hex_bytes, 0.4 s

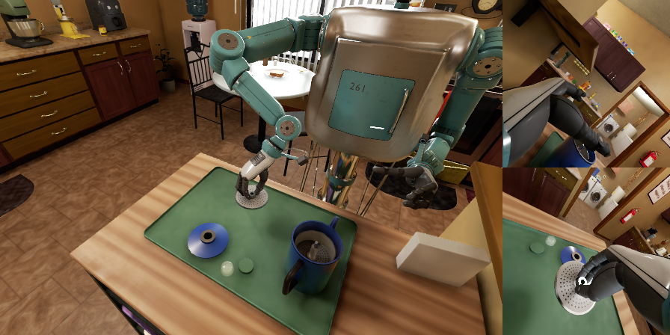R 19 514 507, -2 100 0, -91 -2 -41, 14, tips 15 33 124, 24 61 125, 6 61 125. L 345 370 406, -98 -8 -15, -16 12 98, 96, tips 15 12 123, 21 -106 124, 4 -106 125. Camera 656, 2 63 77, 100 -3 0

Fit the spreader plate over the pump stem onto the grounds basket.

BFA6D861180C81A577FFF7F680C7FE800800800800800800800800800800800800000800800800800800800800800800
